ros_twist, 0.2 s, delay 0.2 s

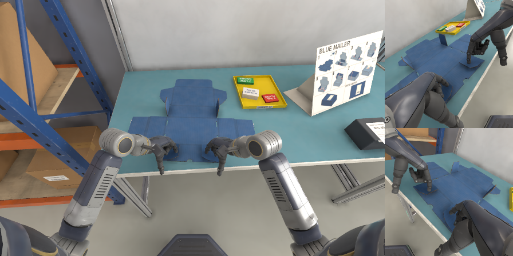R 408 -74 930, -20 26 -94, 92 38 -9, 62, tips 15 -8 124, 15 94 126, 6 43 75, -10 40 66, -22 39 60. L 412 87 930, -20 -25 -95, -91 42 8, 62, tips 15 9 124, 15 -94 126, 6 -44 74, -10 -40 66, -21 -39 60. Base. Head 0 52. Camera 108 0 1508, 62 0 -79, 0 -100 0

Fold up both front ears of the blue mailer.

right_twist: {linear: {x: 0.016, y: -0.054, z: 0.145}, angular: {x: 0.02, y: 0.00, z: -0.15}}
right_gripper: {position: 0.062}
right_thumb: {thumb_x: 0.000, thumb_y: 0.000, thumb_z: 0.000}
right_index: {index_x: 0.000, index_y: 0.007, index_z: -0.001}
right_middle: {middle_x: 0.000, middle_y: 0.000, middle_z: 0.000}
right_ring: {ring_x: 0.000, ring_y: 0.000, ring_z: 0.000}
right_little: {little_x: 0.000, little_y: 0.000, little_z: 0.000}
left_twist: {linear: {x: 0.020, y: 0.052, z: 0.144}, angular: {x: 0.00, y: 0.00, z: 0.15}}
left_gripper: {position: 0.062}
left_thumb: {thumb_x: 0.000, thumb_y: 0.000, thumb_z: 0.000}
left_index: {index_x: 0.000, index_y: -0.008, index_z: 0.003}
left_middle: {middle_x: 0.000, middle_y: 0.000, middle_z: 0.000}
left_ring: {ring_x: 0.000, ring_y: 0.000, ring_z: 0.000}
left_little: {little_x: 0.000, little_y: 0.000, little_z: 0.000}
cmd_vel: {linear: {x: 0.000, y: 0.000}, angular: {z: 0.00}}
head: {pan: 0.00, tilt: 0.00}
